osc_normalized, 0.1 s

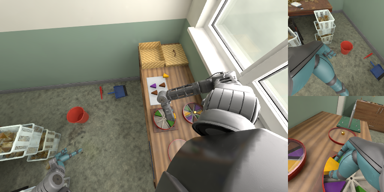R 99 -354 85, -31 -25 -91, -61 79 -1, 18, tips 15 23 125, 15 68 126, 6 44 66, -10 41 59. L 537 195 230, 9 -58 -81, -81 -52 29, 96, tips 15 12 123, 21 -106 124, 4 -106 125, -13 -107 122. Base. Camera 192 -53 910, 22 -37 -90, -86 -52 0

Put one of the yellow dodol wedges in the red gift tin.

[-0.002, 0.000, -0.042, 0.000, 0.000, 0.000, 0.94, 0.000, 0.000, 0.000, 0.000, 0.000, 0.000, 0.000, 0.000, 0.000, 0.000, 0.000, 0.000, 0.000, 0.000, 0.000, 0.000, 0.000, 0.000, -1.00, 0.000, 0.000, 0.000, 0.000, 0.000, 0.000, 0.000, 0.000, 0.000, 0.000, 0.000, 0.000, 0.000, 0.000, 0.000]
